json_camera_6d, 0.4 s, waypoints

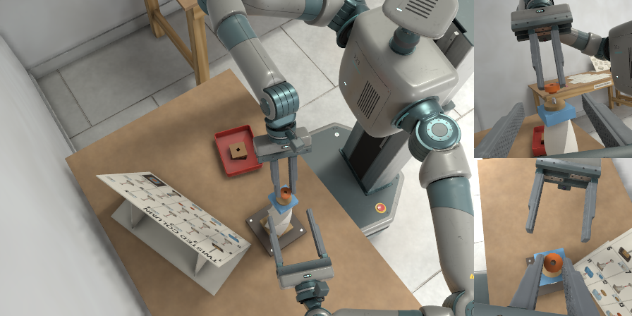R 122 80 1119, 11 79 60, -97 21 -9, 29. L 135 152 1114, -20 -89 42, 98 -18 8, 90. Base. Camera 1369, 0 -42 -91
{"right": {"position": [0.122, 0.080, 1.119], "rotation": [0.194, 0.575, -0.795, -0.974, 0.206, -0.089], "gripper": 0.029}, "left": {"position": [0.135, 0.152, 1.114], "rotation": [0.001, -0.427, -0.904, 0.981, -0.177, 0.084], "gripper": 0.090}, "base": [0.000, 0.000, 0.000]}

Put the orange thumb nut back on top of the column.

{"right": {"position": [0.122, 0.085, 1.131], "rotation": [0.194, 0.575, -0.795, -0.975, 0.206, -0.089], "gripper": 0.021}, "left": {"position": [0.135, 0.152, 1.114], "rotation": [0.001, -0.426, -0.905, 0.981, -0.177, 0.084], "gripper": 0.090}, "base": [0.000, 0.000, 0.000]}
